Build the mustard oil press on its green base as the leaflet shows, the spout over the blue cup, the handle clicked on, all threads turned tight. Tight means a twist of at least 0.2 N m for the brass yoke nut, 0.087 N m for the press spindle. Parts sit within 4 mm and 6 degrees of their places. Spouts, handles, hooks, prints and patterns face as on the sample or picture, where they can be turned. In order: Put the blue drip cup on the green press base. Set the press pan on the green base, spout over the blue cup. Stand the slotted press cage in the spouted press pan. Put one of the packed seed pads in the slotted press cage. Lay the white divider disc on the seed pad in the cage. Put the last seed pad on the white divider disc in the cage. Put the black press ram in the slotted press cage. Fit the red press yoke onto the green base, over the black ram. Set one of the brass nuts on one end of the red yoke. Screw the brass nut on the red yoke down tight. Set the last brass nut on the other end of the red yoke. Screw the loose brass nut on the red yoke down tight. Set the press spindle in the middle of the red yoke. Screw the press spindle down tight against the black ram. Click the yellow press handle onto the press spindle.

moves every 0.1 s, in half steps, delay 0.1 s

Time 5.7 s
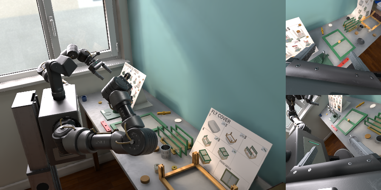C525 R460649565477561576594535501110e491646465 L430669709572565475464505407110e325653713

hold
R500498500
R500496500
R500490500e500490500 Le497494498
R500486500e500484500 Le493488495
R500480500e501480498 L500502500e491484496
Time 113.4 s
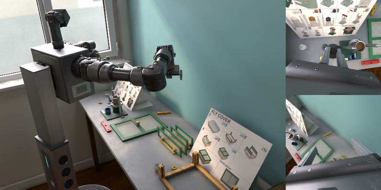C525 R535660657510575566599500484110e511617552 L417697769540591507517500401021e331633782

B500500538
R501500496 B500500534
L501498498 B500500528
B500500523
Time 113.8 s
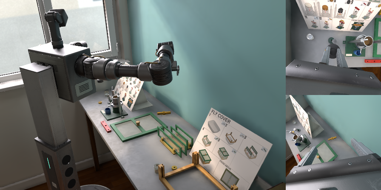C525 R531660673503575567600500494110e518617567 L403697773539591511527500404021e317633777

B500500518
R501500496 L502498497 B500500512
B500500506
hold
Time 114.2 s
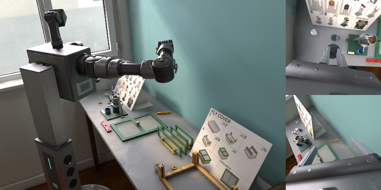C525 R530660679501575567600500498110e521617572 L398697774539591512530500405021e311633775

hold
hold
hold
L522504462e530490506
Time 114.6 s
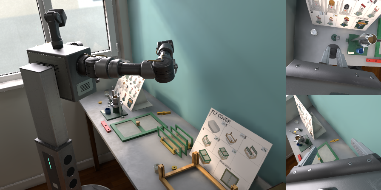C525 R530660679501575567600500498110e521617572 L398697774539591512530500405021e311633775

L544510423e565480511
L557518401e592480511
L557526403e599488505
L554542408500502500500e599504498
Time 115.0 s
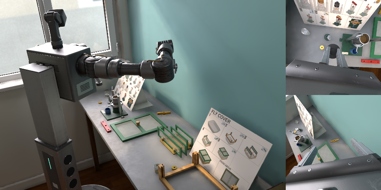C525 R530660678501574567600500498110e521617572 L408701758539591513531500405021e327630777

L549554415e596524491
L553546417
L561530418
L569514429e614494472
